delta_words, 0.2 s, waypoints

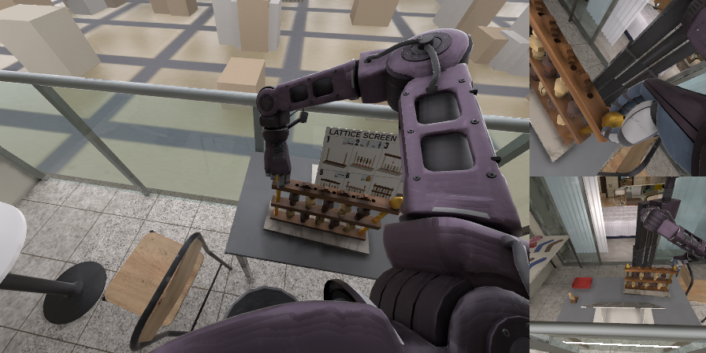R 43 442 313, -2 100 8, 14 8 -99, 21, tips 15 23 105, 20 56 105, 5 57 105, -8 35 48, -18 35 43. Base. Head -15 54. Camera 724, 0 81 58, 100 0 0

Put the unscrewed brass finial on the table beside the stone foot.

R right 0 ccw 28 close 16t499521493i498491497m500489496r499501500l500500500 B500500500
